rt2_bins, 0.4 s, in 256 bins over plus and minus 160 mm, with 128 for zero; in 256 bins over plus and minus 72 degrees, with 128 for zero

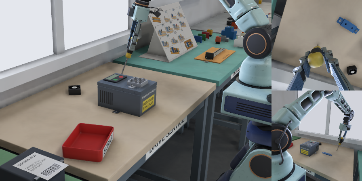R 646 -135 158, 16 16 -97, -71 70 0, 31. Base. Camera -253 1296 593, 48 -80 -36, -85 -53 3

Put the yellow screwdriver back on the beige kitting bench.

0 97 97 94 127 129 128 209 128 128 128
